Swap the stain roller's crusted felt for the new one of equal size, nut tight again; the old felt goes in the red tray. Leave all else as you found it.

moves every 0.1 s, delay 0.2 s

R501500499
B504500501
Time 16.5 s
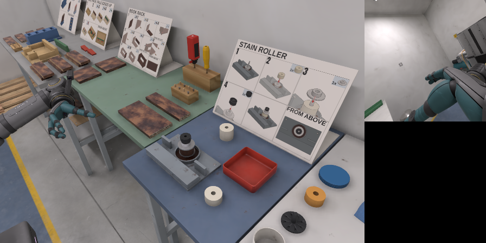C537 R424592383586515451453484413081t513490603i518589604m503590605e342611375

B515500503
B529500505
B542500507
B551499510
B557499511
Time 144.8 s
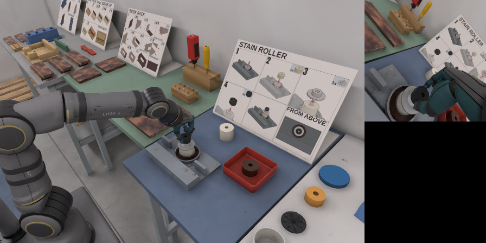C537 R490631410499600500580501560016t510519604i513558605m505536555e405569353

R500499500500533500500
R500499500499532500500t508538483m500501499
R501499500499532500500
R501499500499532499500
R501499499499532499500
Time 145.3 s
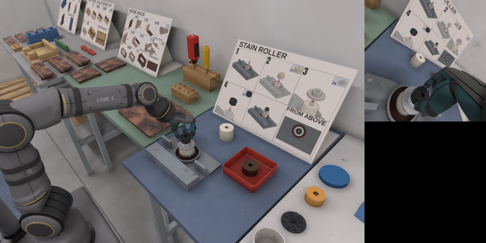C537 R491631410499600501599501517016t509519604i514558605m505537553e405569354

R500499500499532500500t510538482
R500499499500532500500
R500499499500532500500
R500499499500532500500t512538482e530509508
R500499499500532500500
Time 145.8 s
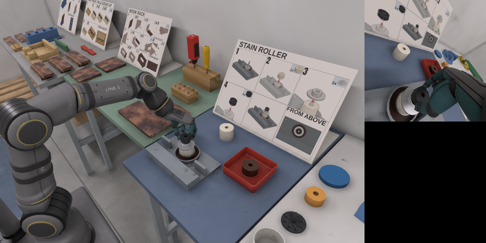C537 R491631410500600500594500467016t508519604i515558605m505537553e415571357

R500499499500532500500
R500499499500532500500t515538482i505463480
R499499499500532501500
R499499499500528501500
R499499499500522501500t518539482
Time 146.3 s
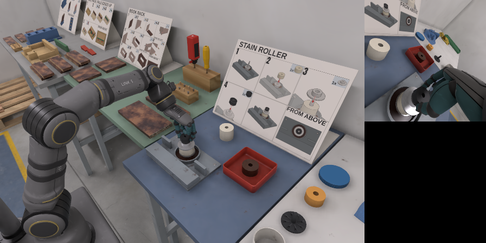C537 R491631410501600500574500433016t505520604i515558605m505537553e425575361

R499499499500517500500
R500499500500495500500t520539481
hold
hold
hold
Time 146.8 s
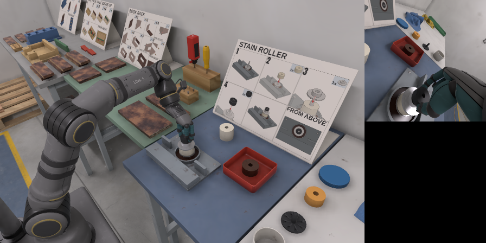C537 R491632410501600500554500416016t505520604i515558605m505537553e430578365

R500499500
Rt512524493i502478492
Rt501502500i500498500
Rt500499500i500501500
R500499500t500499500i499501500
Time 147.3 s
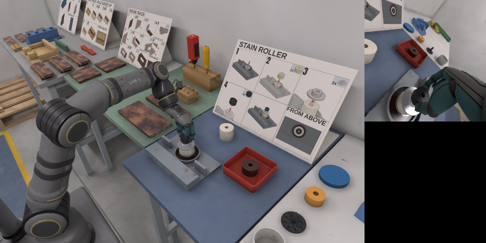C537 R491631410501600500561500421017t507519604i515558605m505537553e429577364

R500495500t501498500i500501500
R500488499t501498500i500502500
R499478498502500498500t503491500i499507500m500499503
R496468496506500493500t504489500i498515499m500499506
R490461493509499488500t504486500i498517499m500499507
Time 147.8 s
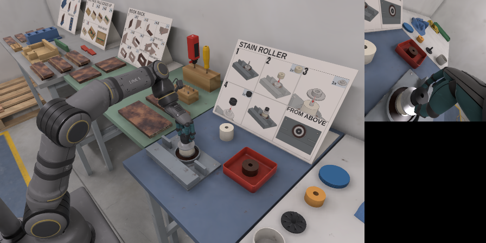C537 R491630410500600500561500420022t507516604i515562606m505537553e429577364

R483460489512499484500t503485500i499517499m500500505
R477463485512499483500t502484499i499515498m500500504
R472468482513499482500t502488499
R469473479513499483500i500504499
R466476478513499483500
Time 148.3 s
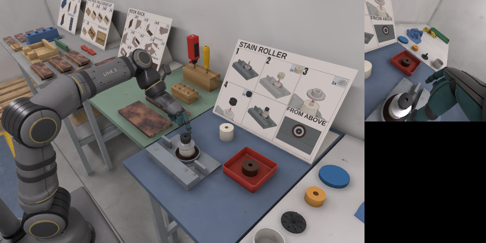C537 R485614406519597515562501421056t512494604i513587604m505536561e406569356

R468479479512499484500
R472482482510499487500
R480487487507499491500
R490492492504500495500
R496497497
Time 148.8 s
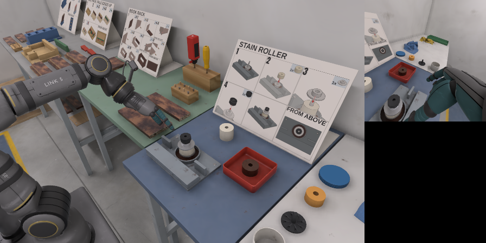C537 R474605399538587532563501422061t513489603i513589604m505536562e381572349

R500499499
hold
hold
hold
hold
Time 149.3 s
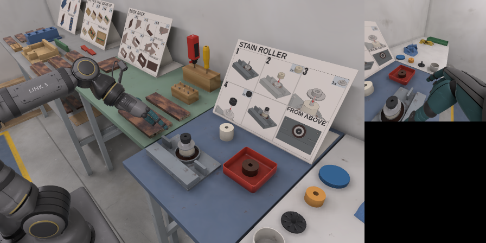C537 R471603397542584535563501422061t513489603i513589604m505536562e376574347

R502500500
hold
hold
hold
hold
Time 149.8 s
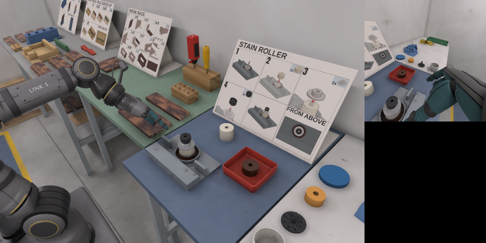C537 R471603397542584535563501422061t513489603i513589604m505536562e376574347

done
